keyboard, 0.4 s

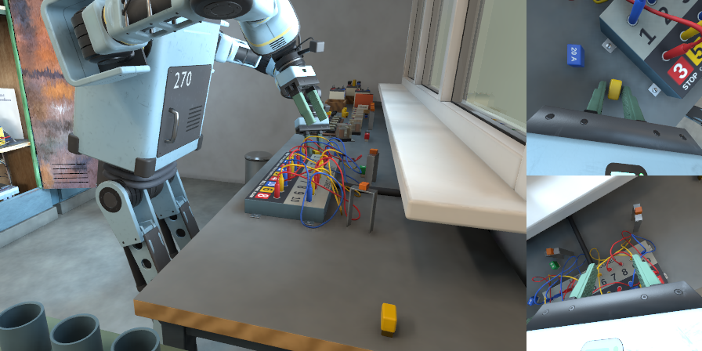R 125 138 848, 45 85 -28, -51 -1 -86, 63. L 186 322 1227, 12 90 -42, -97 1 -25, 29. Base. Camera 347, 1 32 95, 100 -2 0

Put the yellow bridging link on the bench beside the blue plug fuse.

L> a2 r19 w7
